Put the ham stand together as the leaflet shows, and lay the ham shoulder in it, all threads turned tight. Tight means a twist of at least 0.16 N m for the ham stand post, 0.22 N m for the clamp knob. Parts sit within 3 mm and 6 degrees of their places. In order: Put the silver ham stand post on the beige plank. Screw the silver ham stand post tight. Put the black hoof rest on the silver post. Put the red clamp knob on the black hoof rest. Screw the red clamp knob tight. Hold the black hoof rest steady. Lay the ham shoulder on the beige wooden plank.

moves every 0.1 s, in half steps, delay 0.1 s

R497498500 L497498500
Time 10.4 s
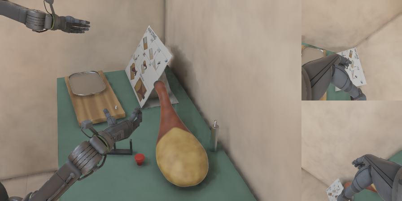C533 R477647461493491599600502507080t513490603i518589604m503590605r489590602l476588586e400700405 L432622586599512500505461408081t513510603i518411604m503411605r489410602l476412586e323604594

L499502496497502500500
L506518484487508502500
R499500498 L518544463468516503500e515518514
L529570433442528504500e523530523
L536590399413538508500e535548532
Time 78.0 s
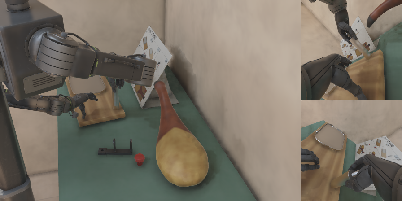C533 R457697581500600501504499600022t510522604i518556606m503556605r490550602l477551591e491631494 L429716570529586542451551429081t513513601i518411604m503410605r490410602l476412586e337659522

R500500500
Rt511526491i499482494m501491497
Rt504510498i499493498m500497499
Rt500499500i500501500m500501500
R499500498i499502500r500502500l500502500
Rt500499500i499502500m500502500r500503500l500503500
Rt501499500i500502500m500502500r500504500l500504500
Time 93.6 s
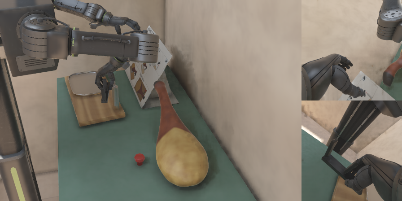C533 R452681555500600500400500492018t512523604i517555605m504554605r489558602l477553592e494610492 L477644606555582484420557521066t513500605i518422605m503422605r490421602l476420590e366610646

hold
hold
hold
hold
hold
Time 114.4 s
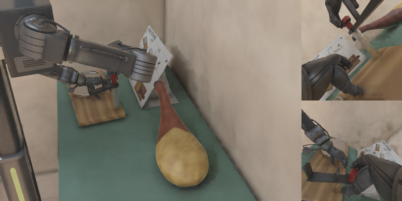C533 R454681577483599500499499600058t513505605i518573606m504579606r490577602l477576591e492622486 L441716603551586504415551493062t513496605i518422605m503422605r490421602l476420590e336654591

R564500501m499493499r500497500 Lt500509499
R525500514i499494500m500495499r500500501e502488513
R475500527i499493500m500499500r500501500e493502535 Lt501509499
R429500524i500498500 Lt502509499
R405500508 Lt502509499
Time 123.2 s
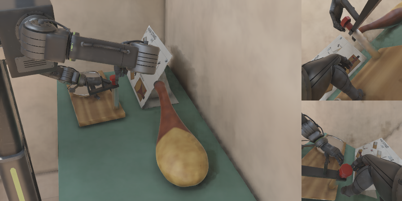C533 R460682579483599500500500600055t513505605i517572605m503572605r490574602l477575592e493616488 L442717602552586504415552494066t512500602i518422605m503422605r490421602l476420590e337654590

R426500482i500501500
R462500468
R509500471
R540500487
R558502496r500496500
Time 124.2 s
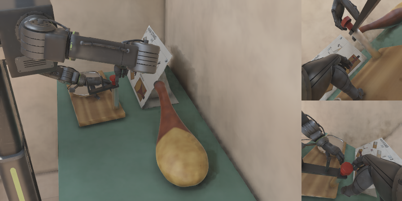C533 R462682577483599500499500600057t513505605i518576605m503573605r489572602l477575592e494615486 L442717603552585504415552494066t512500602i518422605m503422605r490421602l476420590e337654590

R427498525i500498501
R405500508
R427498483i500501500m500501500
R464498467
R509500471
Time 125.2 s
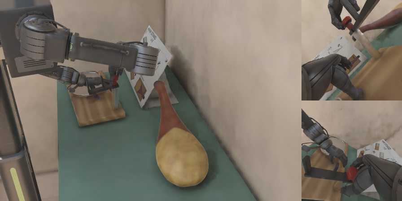C533 R457682577483599500499500600060t513505605i518577605m504579605r490574602l477575592e493617487 L442717603552585504415552494066t513500602i518422605m503422605r490421602l476420590e337654590

R496500530i499496500r500500501
Rm500499500
Rr500502500
R498500501m500501500
hold
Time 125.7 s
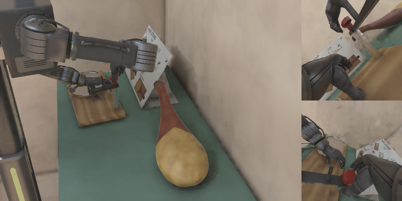C533 R457682581483599500500500600055t513505605i518573605m503573605r489574602l477575592e492616492 L442717602552586504415552494066t512500602i518422605m503422605r490421602l476420590e337654591

Ri500501500
hold
hold
R467500494
R439500487
R440498474
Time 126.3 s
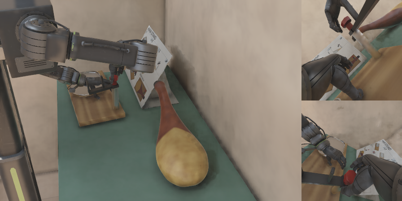C533 R454682581483599500500500600056t513505605i518574605m503573605r489574602l477575592e492617492 L442717602552586504415552494066t512500602i518422605m503422605r490421602l476420590e337654591

R470498465
R510500473
R540502487
R558502496r500496500e512470486
R567502497r499493501
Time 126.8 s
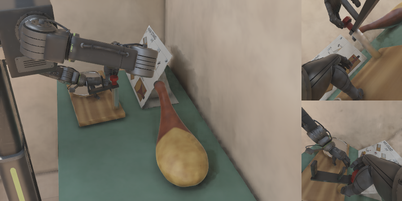C533 R452682576483599500499499600057t513505605i518574605m504575606r490580602l477576591e492619488 L442717603552585504415552494066t513500602i518422605m503422605r490421602l476420590e337654590

R569502498r499492501
R564502501m498492499
R525500514i499493500m499494499r500500499
R476500529i499493500m500499500r500502500
R427500525i500498500
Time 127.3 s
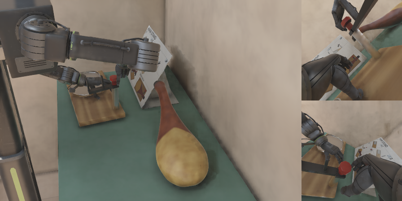C533 R462682578483599500500500600055t513505605i518574605m503572605r489572602l477575592e494614487 L442716602552586504415552494066t512500602i518422605m503422605r490421602l476420590e337654591

R405500508
R424498483i500501500m500501500e491526501
R462498468e500510483
R509500471
R540502487
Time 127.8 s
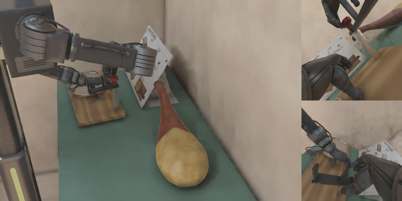C533 R449682577483599500500500600056t513505605i518573605m503573605r489576602l477577591e492619490 L442717602552585504415552494066t512500602i518422605m503422605r490421602l476420590e337654590

R558502496r500496500
R567502497r499493500
R571500496m499495500r499492500
R564500501m499492500r500496500
R525500514i498493501m500494500r501500500
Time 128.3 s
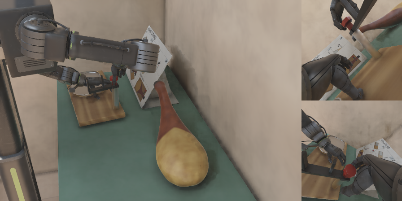C533 R460682577483599500499500600060t513505605i519579605m503575605r489572602l477575592e494615487 L442717603552585504415552494066t513500602i518422605m503422605r490421602l476420590e337654590

R475500527i499493501m500499500r500502500
R427500525i500498500m500501500e485524538
R405500508e484534526
R425500484i500501500e492524503
R462500468e501516480
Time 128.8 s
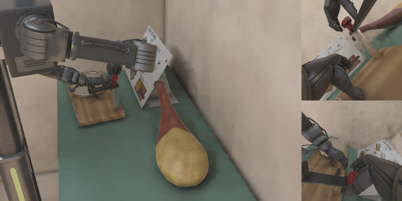C533 R451682580483599500500500600055t513505605i518572605m503573605r489574602l477575592e492617492 L442717603552585504415552494066t512500602i518422605m503422605r490421602l476420590e337654590

R509500471i500501500e508496473
R540502487
R558502496r500496500
R567502497r499493500
R571500496r499492500
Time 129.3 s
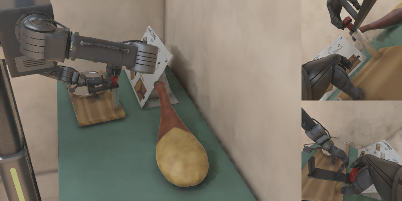C533 R454682577483599500499499600059t513505605i518574605m504579605r490578602l477575591e493617489 L442717603552585504415552494065t513500602i518422605m503422605r490421602l476420590e337654590

R564500501m499492500r500496500
R525500514i498493501m499494500r500500501
R475500527i499493501m500499500r500502500
R427500525i500498500e485524538
R405500508
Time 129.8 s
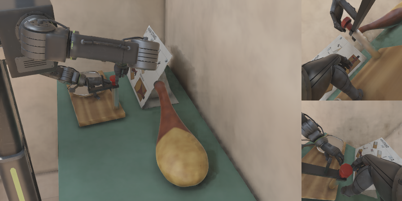C533 R460682579483599500500500600055t513505605i517572606m503572605r489573602l477575592e494614489 L442717602552586504415552494066t512500602i518422605m503422605r490421602l476420590e337654591

R425500484i500501500m500501500
R462500468i500501500
R509500471
R540500487
R558500496
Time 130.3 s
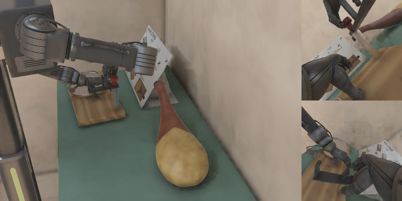C533 R450682576483599500499499600056t513505605i517573605m503573605r490579602l477578591e492618490 L442717603552585504415552494066t512500602i518422605m503422605r490421602l476420590e337654590

R567500497r499493501
R571500496m499495500r499492501
R563500502m499492500r500496500e508472497
R519500516i498493501m500493500r501500500e500486517
R471500532i499493501m500499500r500502500
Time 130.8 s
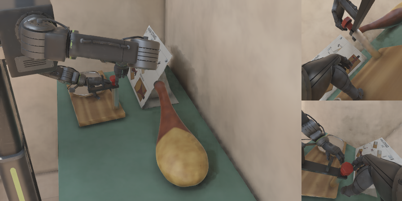C533 R462683577483599500499500600057t513505605i518576605m503573606r489572602l477575592e494613488 L442717603552585504415552494066t512500602i518422605m503422605r490421602l476420590e337654590

R456500531i500498500r500502500
Rm500502500
Ri500501500
Ri500501500
hold
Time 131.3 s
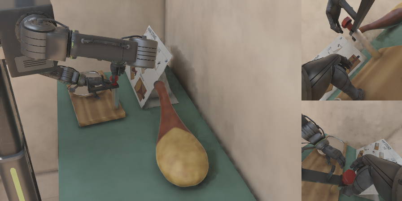C533 R457682581483599500500500600055t513505605i518573606m503573606r489574602l477575592e493614493 L442717602552586504415552494066t512500602i518422605m503422605r490421602l476420590e337654590

hold
hold
R497500500500500490500t500504500i500496500m500495500r500495500l500495500 L499504498
R497500500499500481500 L499500498
R494500499500500476500t500504500i500496500m500495500r500495500l500496500 L497496500
R494500499502500474500t500504500i500495500m500495500r500495500l500496500 L497492500
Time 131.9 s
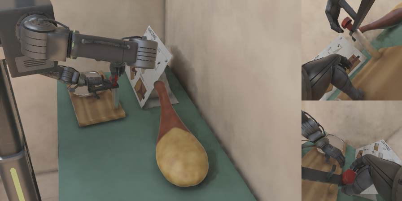C533 R457683581489599500500500600049t513508605i518570606m503569606r489570602l477570592e492615493 L442716602552586504415552494068t512502602i518422605m503422605r490421602l476420590e337654590

R496500501501500480500t500504500m500495500r500495500l500495500 L493484497499506498500t502507498
Rt500504500i500495500m500494500r500495500 L490474493499514498500t501504499
Rt500504500i500495500m500494500r500495500l499496500 L482468486499526498500t499495502
Rt500504500i500494500m500494500r500495500l500495500 L475470481500534497500t498491504
R499502498t500501500i500494500m500494500r500495500l500495500 L472472478500542497500t498490504e490456569
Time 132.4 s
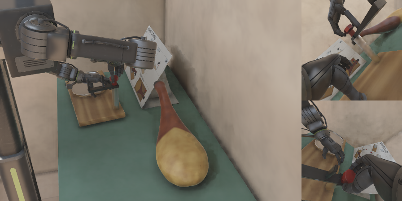C533 R457683581500600500500500600037t513513605i518563606m503561606r489563602l477564592e492616495 L440712601552585499415552502075t514509601i518422605m503422605r490421602l476420590e334650596

Rt500499500i500494500m500499500r500495500l500495500 L469474478499544498500
Rt500508499i500496499m500497499r500494500l500495500 L471474476499546498500
Rt501522495i500491497m500494497l500496500 L470474475498546497500
Rt503534490i499485495m500491497 L470474475498546497500
R500502497t503535488i499483494m501490496 L470474475498546497500
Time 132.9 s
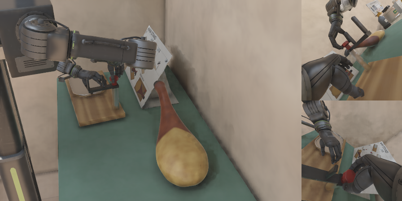C533 R457683581500600500500500600033t513514604i518560605m503560605r489555602l477557592e492616495 L434706596551584481421554529066t513500604i518422605m503422605r490421602l476420590e333640610

Ri499481494m501488496r500499500l500498500 L471474476499546498500
Rt502526493i500484496m501490497 L471474476499546498500
Rt502527492r500499500 L471474476499546498500
Rt502530490i500482495m501489497 L474474477499544498500
R499502498t502534488i499480494m501488496 L478478479499538498500
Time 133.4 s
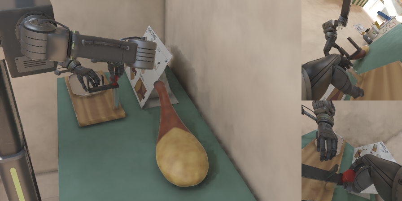C533 R457683581500600500500500600032t513515604i518560605m503560605r489554602l477555592e492616495 L427700590543583465436556553066t513500604i518422605m503422605r490421602l476420590e337632623

L484482484499530498500
Rm500488496 L491490484
L499494481
L504498478
L507500478
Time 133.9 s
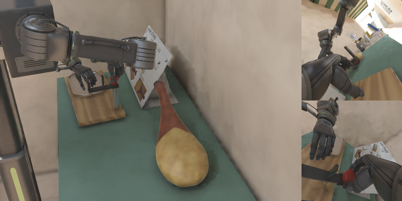C533 R457683581500600500500500600032t513516604i518560605m503560605r489553602l477555592e492616495 L424697586537583458446556563066t513500604i518422605m503422605r490421602l476420590e341628628

L507500483
L504500488
hold
L500500497
hold
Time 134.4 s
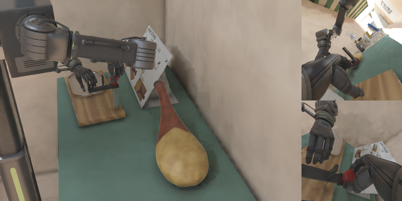C533 R457683581500600500500500600032t513516604i518560605m503560605r489553602l477555592e492616495 L425697583537583457446556563066t513500604i518422605m503422605r490421602l476420590e342629628

hold
R500502500500506500500
R500502500500512500500
R500502500501518502500
R500502500501520502500
R500502500500520500500
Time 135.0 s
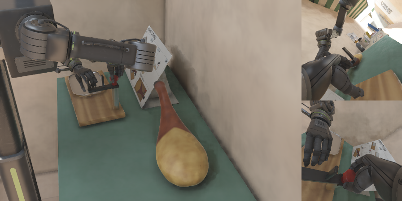C533 R457683581500600500507500600032t511516604i518560605m503560605r489553602l477555592e491618495 L425697583537583458446556563066t513500604i518422605m503422605r490421602l476420590e342629628

R500502500500520500500
R502502499500520500500t506533488i499481494
R502502499502520499500
R502502499500520500500e495510506
R500502500500520500500t508533488
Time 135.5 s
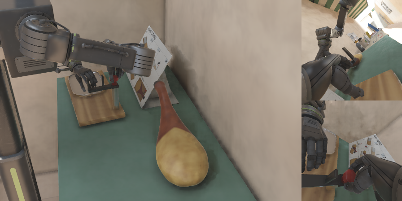C533 R457683581500600501521500598031t510516604i519560605m503560606r489553602l477555592e490621494 L425697583537583458446556563066t513500604i518422605m503422605r490421602l476420590e342629628

R500502500500516500500
R500502500500512500500
R500502500500510500500
R500502500500508500500
R499500498500498500500
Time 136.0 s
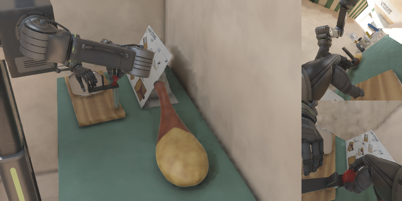C533 R457683581499600500530500595031t510516604i519560605m503560606r489553602l477555592e489623495 L425697583537583458446556563066t513500604i518422605m503422605r490421602l476420590e342629628

Rt509534488
hold
hold
hold
R500500500500508500500
R500500500500514500500
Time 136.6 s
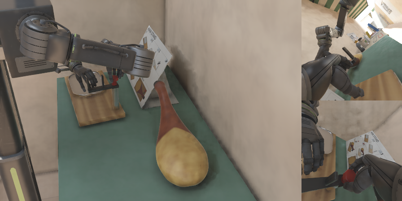C533 R457683581499600500529500596031t511516604i519560605m503560606r489553602l477555592e489623495 L426697583537583457446556563066t513500604i518422605m503422605r490421602l476420590e342629628

R500500500500518500500
R499500498500520500500
R499500498500520500500t509534488i498481494
R500500500502520499500
R500500500502520499500
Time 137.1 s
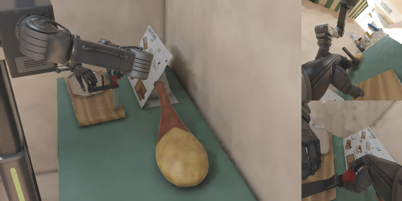C533 R457683581499600500538500593031t511516604i519560605m503560606r489553602l477555592e488625496 L426697583537583458446556563066t513500604i518422605m503422605r490421602l476420590e342629628

R499500498500518500500
R500500500500516500500t511534487
R500500500500512500500
R499500498500510500500
R499500498500508500500
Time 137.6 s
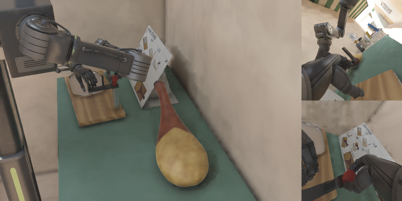C533 R457683581499600500549500587032t511516604i518560605m503560606r489553602l477555592e487627497 L426697583537583457446556563066t513500604i518422605m503422605r490421602l476420590e342629628

R499500498500508500500
R499500498500500500500
hold
hold
Li500499500
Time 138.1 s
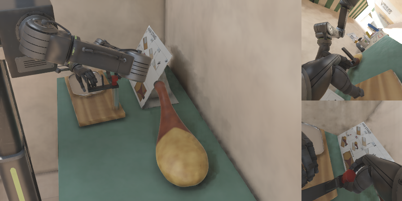C533 R457683581499600500551500586031t511516604i518560605m503560606r489553602l477555592e486628497 L426697583537583457446556562066t513500604i518422605m503422605r490421602l476420590e342629628

hold
Rt511531490i499482495m500488496
Rt505515497i499492498m500495498
Rt500499500i500501500m500501500
Rr500501500l500501500
Rt501499500i500502500m500501500r500502500l500502500
Rt501499500i500502500m500502500r500503500l500503500
Rt501497500i500504500m500504500r500505500l500505500
Rt502492500i500509500m500509500r500510500l500512500
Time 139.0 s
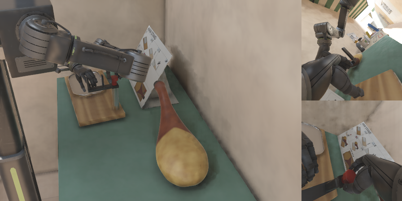C533 R457683581499600500551500586037t511513604i518562605m503562606r489555602l477557592e486628497 L426697583537583457446556562066t513500605i518421605m503422605r490421602l476420590e342629628

Rt501494500m500507500r500514500l500514500
Rt501497500i499504500r500511500
hold
R499498498t500501500
Rt500501500r500501500
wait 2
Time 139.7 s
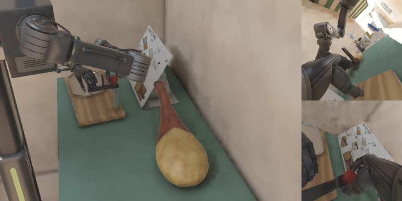C533 R457683581499600500551500586049t512508604i517570605m503570606r489570602l477572592e486628498 L426697583537583457446556562066t513500605i518421605m503422605r490421602l476420590e342629628

hold
R500498497500490500500i500501500r500501500l499501500
R500498497500482500500
R500500497500470500500
R498500497500464500500
R499498498502460499500
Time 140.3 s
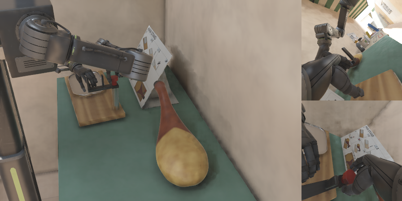C533 R457683581499600500543500590050t512508604i517571605m503570606r489571602l477573592e487626496 L426697583537583457446556562066t513500605i518421605m503422605r490421602l476420590e342629628

R500498497502460499500e516468491
R500498497500460500500
R500498497500460500500
R499498498500464500500
R498500497500470500500
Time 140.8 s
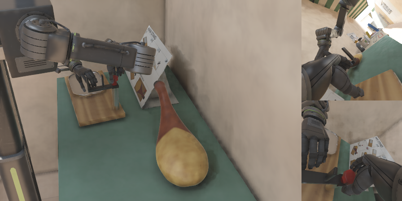C533 R457683581500600500512500599050t512508604i517571605m503570606r489571602l477573592e490620494 L426697583537583457446556562066t513500605i518421605m503422605r490421602l476420590e342629628

R500498497500480500500
hold
hold
R498500497
hold
hold
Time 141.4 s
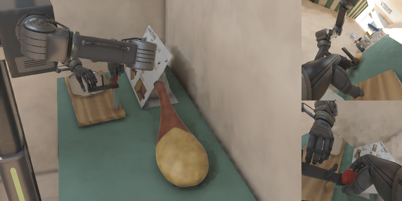C533 R457683581500600500500500600050t512508604i517571605m503570606r489571602l477573592e492617494 L426697583537583457446556562066t513500605i518421605m503422605r490421602l476420590e342629628

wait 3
R499498498t500505500i500495500m500495500r500495500l500495500
Li501500500
Rt500505500m500494500r500495500
Rt500504500i500495500m500494500r500495500l500496500
Rt500504500i500495500m500494500r500495500l500495500
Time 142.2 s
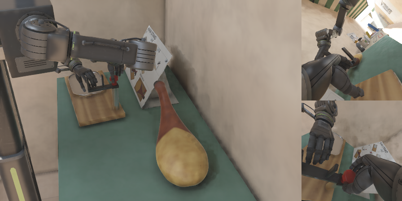C533 R457682581500600500500500600041t512512604i517566605m503566606r489566602l477568592e492617494 L426697583537583457446556562066t513500605i518422605m503422605r490421602l476420590e342629628

Rt500499500i500495500m500494500r500495500
R499500498i500494500m500494500r500495500l500495500
Rt501506499i500497499m500498499r500493500l500494500 Li499500500
Rt502520497i500491498m500495498r500495500
R499502496t503532491i500485496m501492497
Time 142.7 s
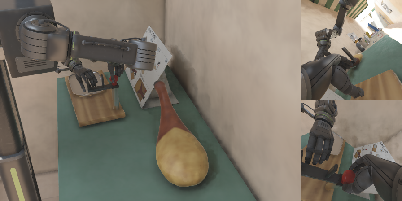C533 R457682581500600500500500600035t512512604i517561606m503560606r489559602l477561592e492617494 L426697583537583457446556562066t513500605i518422605m503422605r490421602l476420590e342629628

Rt503534489i500483495m501490496
R499502498t503534488i499481494m501487496r500499500l500498500
Ri499480494r500498500l500497500
hold
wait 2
R499502498500506500500
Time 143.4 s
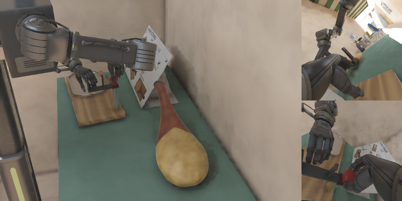C533 R457683581500600500500500600031t512516604i519560605m503560606r489554602l477555592e492617494 L426697583537583457446556563066t513500605i517422605m503422605r490421602l476420590e342629628

R500502500500514500500
R500502500500518500500
R500502500500520500500
R500502500500520500500t506533488
R500502500500520500500
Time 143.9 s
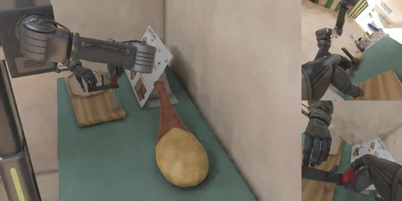C533 R457683581500600500509500600031t510516604i520560605m504561606r489554602l477555592e491619494 L425697583537583458446556563066t513500605i517422605m503422605r490421602l476420590e342629628

R500502500500520500500
R500502500500520500500
R500502500500518500500t510533488i497481494
R500502500500514500500
R499500498500500500500t512534487
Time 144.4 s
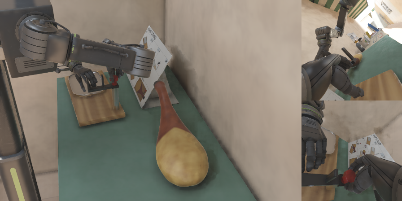C533 R457683581500600500522500597031t508516604i519559605m504561606r489554602l477555592e490623495 L425697583537583458446556563066t513500605i517422605m503422605r490421602l476420590e342629628

hold
R502500499500496500500
hold
Rt513534487
Li501499500
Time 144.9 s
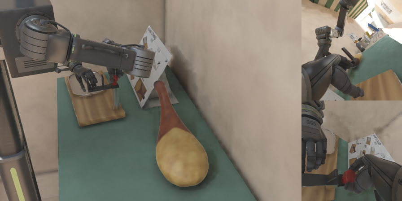C533 R457682581500600500521500598031t509516604i518560605m504561606r489554602l477555592e490623494 L425697583537583457446556562066t513500605i517422605m503422605r490421602l476420590e342629628

R502500499500508500500
R502500499500514500500t514534487
R500500500500518500500
R500500500500520500500
R500500497500496500500
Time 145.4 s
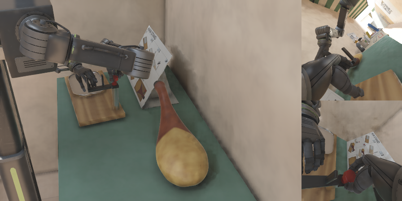C533 R457682581500600500527500596031t509516604i519559605m504561606r489554602l477555592e489624495 L425697583537583457446556562066t513500605i518422605m503422605r490421602l476420590e342629628

Rt516535486m499486495
Li500498500
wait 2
Rt510522494i498488497m500492497
Rt502504500i500498500m500499500 Li501497499
Rt500499500i500501500m500501500r500501500l500501500
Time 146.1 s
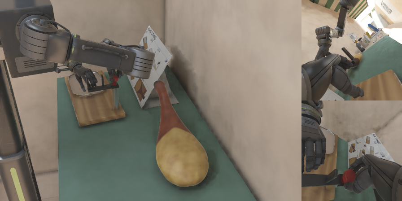C533 R457682581500600500523500597031t510516604i519560605m503560606r489554602l477555592e489623494 L425697583537582457446557562066t513500605i517422606m503422605r490421602l476420590e342629628

Rt500499500i500501500m500502500r500502500l500502500
R499500498t501499500i500502500m500502500r500503500l500503500
Rt501498500i500502500m500503500r500503500l500504500
Rt502493500i499508500m500506500r500509500l500511500
Rt503492500i499510500m501508500r500510500l500514500 Li500497500
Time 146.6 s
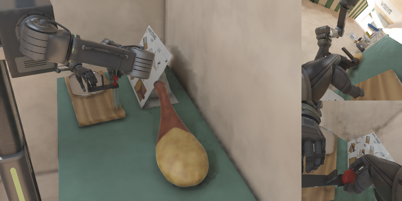C533 R457683581500600500524500597037t510513604i519563606m503563606r489557602l477558592e489623494 L426697583537583457446556562066t513500605i518422605m503422605r490421602l476420590e342629628

Rt502495500i499506500r500510500
Rt501499500m501503500r500508500
Rt501502500m500500499 Li499498500
hold
hold
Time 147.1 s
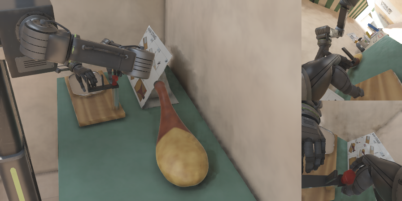C533 R457683581500600500525500597051t512507604i518570606m504570606r489570602l477572592e489624494 L425697583537583457446556562066t513500605i518421605m503422605r490421602l476420590e342629628

hold
R500498497
hold
hold
hold
Li501498499
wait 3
R498498497t500496500i500504500m500505500r500505500l500504499 L496498505
R498494497t500490500i500510500m500510500r500510500l500508498 L494498512
R499488496t500485500i500515500m500515501r500512500l500512496 L491498521i500499501
